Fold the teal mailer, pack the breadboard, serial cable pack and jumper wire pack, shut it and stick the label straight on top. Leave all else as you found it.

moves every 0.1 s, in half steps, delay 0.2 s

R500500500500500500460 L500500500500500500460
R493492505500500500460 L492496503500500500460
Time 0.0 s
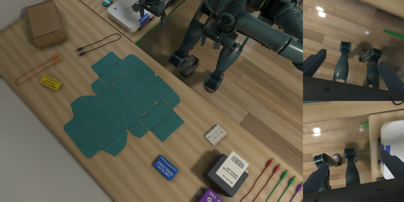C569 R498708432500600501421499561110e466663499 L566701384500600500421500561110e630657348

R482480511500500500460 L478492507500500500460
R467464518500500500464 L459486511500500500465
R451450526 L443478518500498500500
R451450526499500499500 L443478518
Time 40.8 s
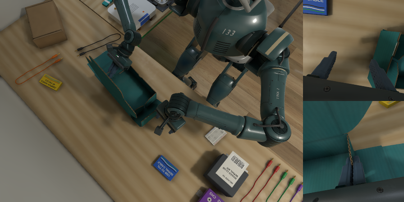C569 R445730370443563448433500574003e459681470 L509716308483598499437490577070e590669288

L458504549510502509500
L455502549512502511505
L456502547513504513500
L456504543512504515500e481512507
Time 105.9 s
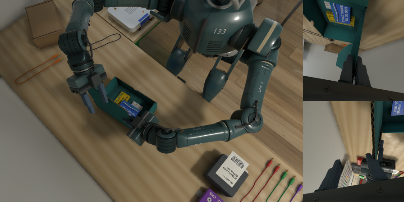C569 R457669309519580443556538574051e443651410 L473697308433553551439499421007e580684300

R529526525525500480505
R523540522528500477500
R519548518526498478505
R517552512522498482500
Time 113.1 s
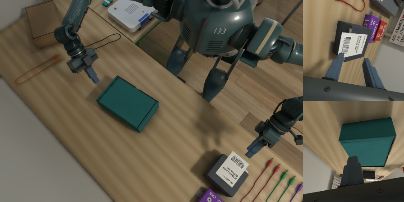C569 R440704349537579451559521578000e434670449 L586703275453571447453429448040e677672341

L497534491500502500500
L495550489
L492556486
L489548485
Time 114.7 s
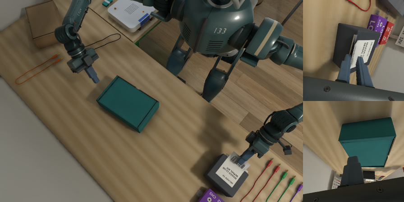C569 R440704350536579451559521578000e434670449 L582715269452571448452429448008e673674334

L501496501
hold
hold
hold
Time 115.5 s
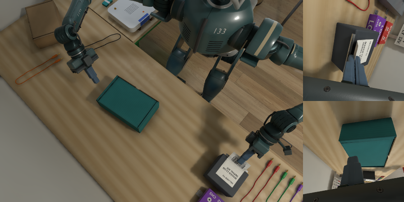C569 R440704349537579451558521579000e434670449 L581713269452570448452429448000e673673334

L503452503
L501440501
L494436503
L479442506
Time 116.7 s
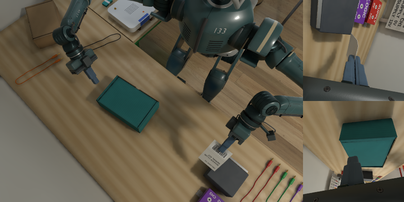C569 R440704349538579453556521580000e434670448 L554694279454571447454429446000e648677308

L420502564500498500500
L419502565500498500500
L419500565500496500500
L420500564
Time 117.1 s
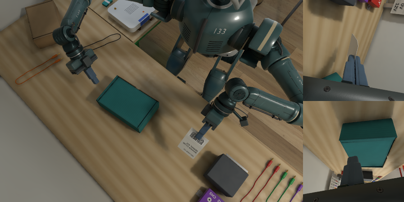C569 R440704349538579453556521580000e434670448 L537694289455571446455429446000e631677300

L420502564500498500500
L419500562500498500500
L417500564500498500500e386478513
L417502564500496500500e395458522
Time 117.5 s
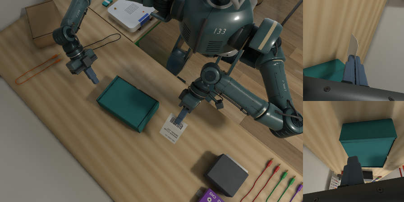C569 R440704349538579453556521580000e434670448 L517694305456571445456429444000e598674296

L419500562e400456531
L419500562500498500500e404454541
L420502561500496500500e409462547
L419500562e408482554
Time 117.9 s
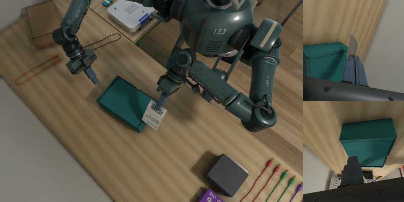C569 R440704349538579453556521580000e434670448 L499694319458571444457430443000e575665303

L420500561499498501500
L426500558499498501500
L440500548
L458500531
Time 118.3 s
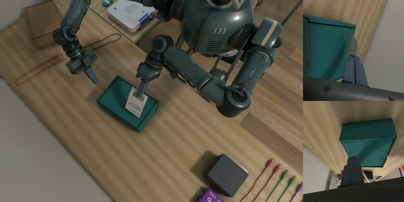C569 R440704349538579453556521580000e434670448 L483694331459571442459429442000e560662312

L480500513
hold
L500500500
hold
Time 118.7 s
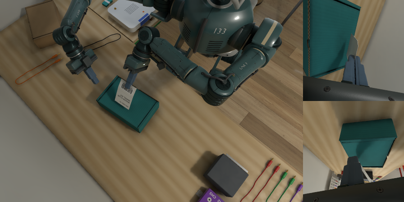C569 R440704349538579453556521580000e434670448 L474694338459571442459429442000e551662320

L500502500
L499510499
R501500499 L499522499
R513506488 L499536499
R531510471 L500544500
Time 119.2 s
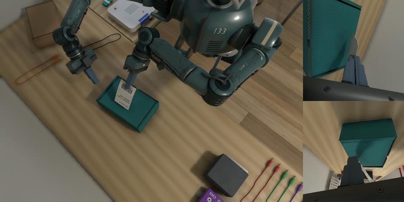C569 R440704349538579453556521580000e434670448 L473696338459571442459429442000e551662320

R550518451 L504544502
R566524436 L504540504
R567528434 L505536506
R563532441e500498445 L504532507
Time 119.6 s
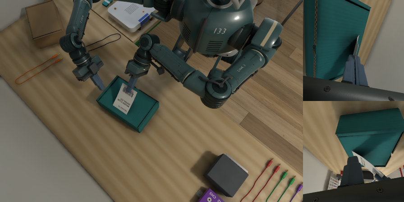C569 R448707341538579453556521580000e434670443 L474705338459570442459429442000e551666320

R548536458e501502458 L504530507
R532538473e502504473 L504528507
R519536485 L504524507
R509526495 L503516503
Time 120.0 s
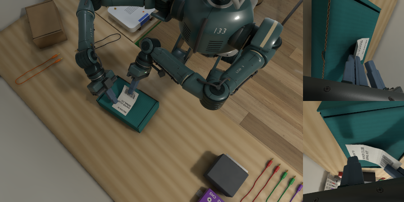C569 R460714330538579453556521580000e434670431 L475712340459570442459429442000e550670320

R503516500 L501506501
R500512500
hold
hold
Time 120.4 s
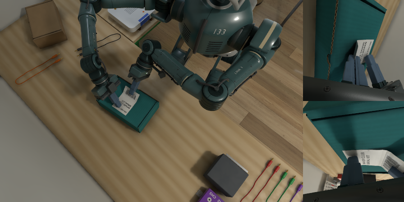C569 R462719328538579452556521580000e434672429 L475715340459570442459429443000e550672320

L501500501501498499522
hold
L500500500500500500500
L499500499
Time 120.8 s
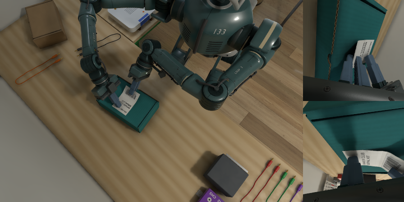C569 R462719328538579452556521580000e434672429 L475715341460571442460429442011e550672320

hold
hold
L500498500
L503496503
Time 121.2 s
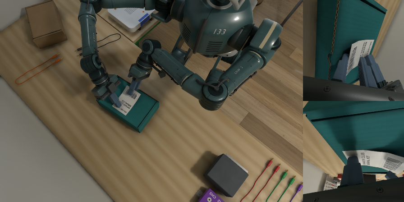C569 R462719328538579452556521580000e434672429 L475715341460571442459429442022e550672320

L507490510
L511486515
L512480519
L515472519e498476504
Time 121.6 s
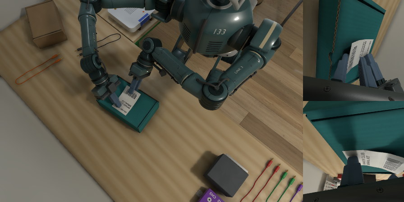C569 R462719328538579452556521580000e434672429 L477713343460571442460429442022e550671320

L522468509501500499538e509456497
L537466496504500496500e525446485
R500502500 L553466478510498493500e544460467
R500496500 L565466461513498491500e564462454
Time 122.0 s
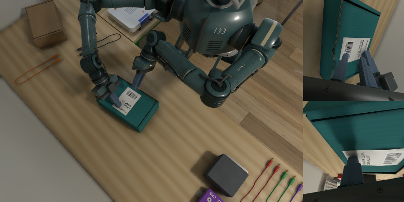C569 R462719328539579452556521580000e434671429 L481707345460571442459430442028e550666320

R503488503 L574468450515500489500e579460450
R507480510 L575466449515500489500e587470452
R513482520 L575466449515500489500
R519490529 L575468449515500489500
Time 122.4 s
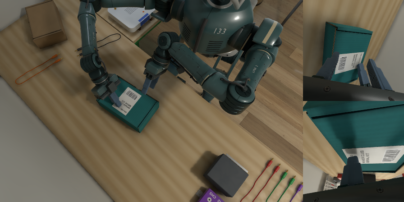C569 R463718329538579453556521580000e434670429 L495699336465579449455438435060e564657311

R520498530 L565472458512498492500
R516508523 L548480469509498495500
R511514515 L526488481504500496500
R504520507 L512496492
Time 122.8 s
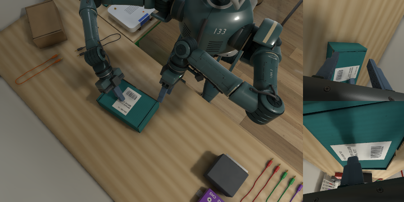C569 R467716335538579452556521580000e433670435 L512692326470586458451449429060e585655302

R500520503
R500516500
R500504500
R500496500
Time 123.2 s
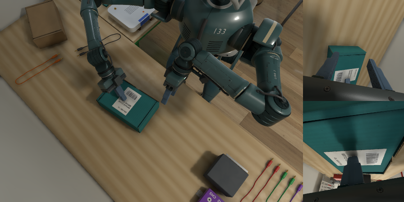C569 R468719336538579452556521580000e433671436 L513692325471586459451450429060e587655301

R504486504
R508472512
R513472520
R520482528
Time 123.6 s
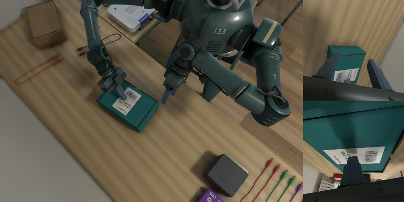C569 R468717337538579453556521580000e433671436 L513692325471586459451450429060e586655301

R520498528
R516514523
R509524516 L500500500501500499500
R504526507
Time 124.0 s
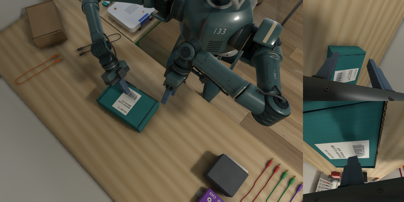C569 R472715342538579452556521580000e434670441 L513692325471586459451449429060e586655301

R501522501
R500516500
R499510499
hold
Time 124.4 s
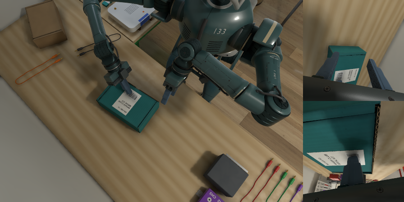C569 R473720344539579452556521580000e433672443 L513692325472587459450450429060e586655301

hold
R500498500
R499486501501500501540 L499500499
R491468505501500501540
R478454512501500501540
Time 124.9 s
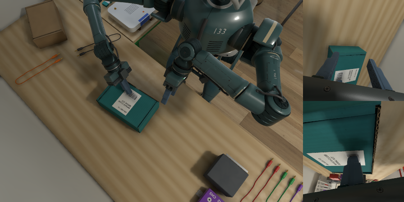C569 R473720344539579452556521580000e433672443 L513692325472587459450450429060e586655301

R455452528503500503540
R431454543503502503540e508486550
R416456551504502504500e510490551
R415456552504500507500
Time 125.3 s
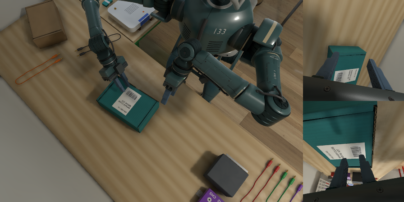C569 R468711347537580453556521580029e434670447 L513692325472587459450450429060e586655301

R415458552504500507500
R419460551505502506500
R436468540504502504500
R457480527
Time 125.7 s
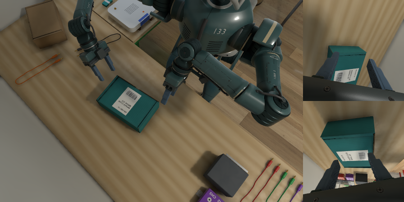C569 R447700360533583455556521580060e436669458 L513692325472587459450450429060e586655301

R478490512501500501500
hold
R500500500
hold
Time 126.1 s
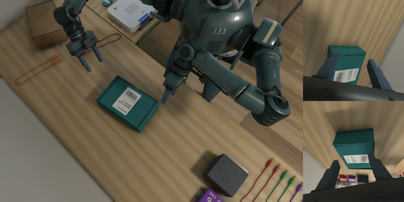C569 R439696365531584456556521580060e437669460 L513692325472587459450450429060e586655301

hold
hold
hold
hold
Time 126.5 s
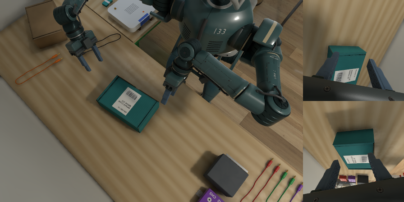C569 R439696365531585457556521580060e437669460 L513692325472587459450450429060e586655301

hold
hold
hold
hold
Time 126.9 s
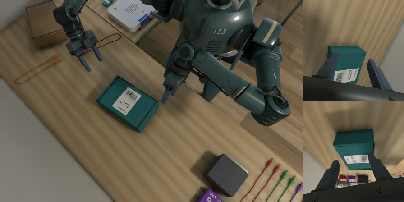C569 R439696365531585457556521580060e437669460 L513692325472587459450450429060e586655301

done
